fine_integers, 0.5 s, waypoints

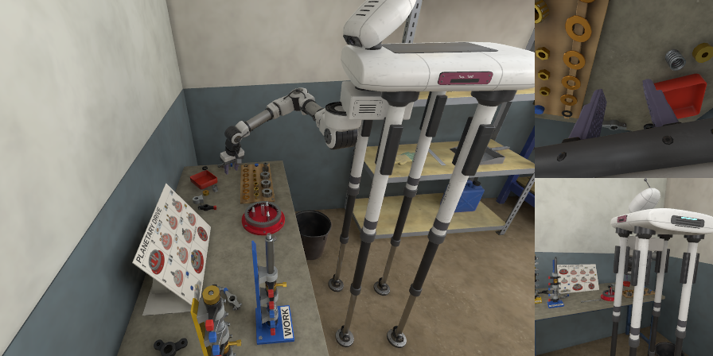R 730 -202 109, 18 -21 -96, 74 67 -1, 46. Base. Camera 434 1014 845, 8 -84 -54, -100 -7 -3
73000,-20198,10942,11717,26271,-1776,4646,0,0,0

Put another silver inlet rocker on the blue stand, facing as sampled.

81156,-38276,7114,4885,25862,-1364,4646,-19,3,-1
